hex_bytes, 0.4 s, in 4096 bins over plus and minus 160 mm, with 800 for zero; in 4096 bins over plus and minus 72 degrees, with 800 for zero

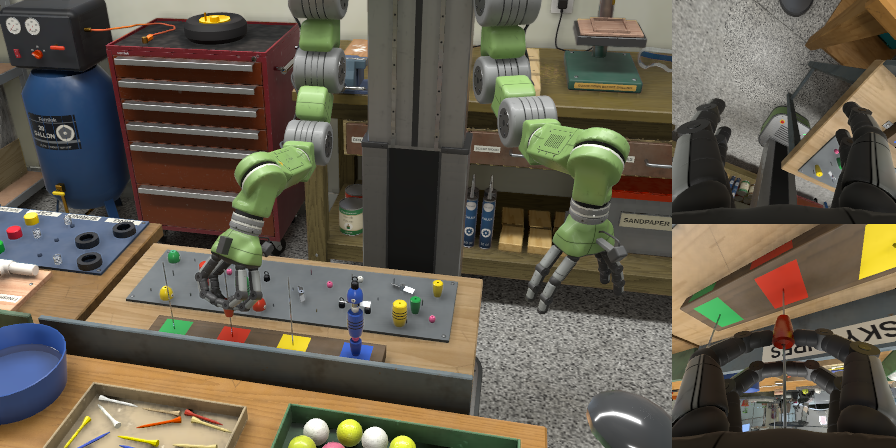R -231 771 1041, -32 85 -43, 80 0 -59, 15, tips 18 -16 131, 18 15 130, -18 7 127, -18 -7 127. L 393 709 986, 1 100 0, -95 1 -31, 126, tips 18 74 147, 18 -74 147, -18 -74 147, -18 74 147. Base. Camera 871, -1 50 87, 100 2 0

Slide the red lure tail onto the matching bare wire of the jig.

8D780493880076C802FEB800800800800800800800800800800800800800800800800800800000800800800800800800800800800800800800800800800
